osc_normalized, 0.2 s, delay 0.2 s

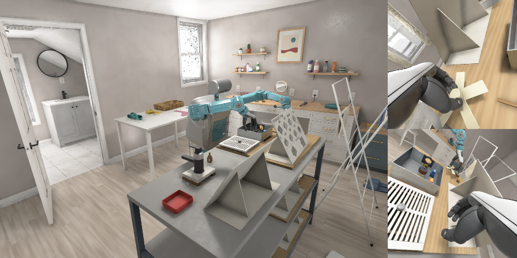R 555 -209 191, 0 0 -100, 38 92 0, 29, tips 14 24 124, 21 69 125, 4 68 125. L 628 320 95, 0 0 -100, -82 57 0, 22, tips 15 -28 124, 21 -65 125, 4 -65 125. Base. Camera 1250 -1461 665, -66 68 -32, 73 69 -4

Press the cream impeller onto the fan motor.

[0.000, 0.000, 0.000, 0.000, 0.000, 0.000, 0.39, 0.000, 0.000, 0.000, 0.000, 0.000, 0.000, 0.000, 0.000, 0.000, -0.214, -0.259, 0.079, -0.013, 0.000, -0.088, 0.85, 0.000, 0.000, 0.000, 0.000, 0.000, 0.000, 0.000, 0.000, 0.000, 0.000, 0.000, 0.000]
